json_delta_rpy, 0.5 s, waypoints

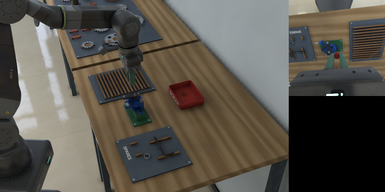R 487 217 132, 0 0 -100, -41 91 0, 17. Base. Camera 662 -853 941, -9 77 -63, 100 8 -5

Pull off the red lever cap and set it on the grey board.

{"arm": {"position": {"x": -37.3, "y": 85.2, "z": -66.8}, "rotation": {"roll": 0.2, "pitch": 0.0, "yaw": -0.5}, "grip": 0.00}, "base": {"forward": -0.1, "left": 0.5, "turn_left": 0.0}}
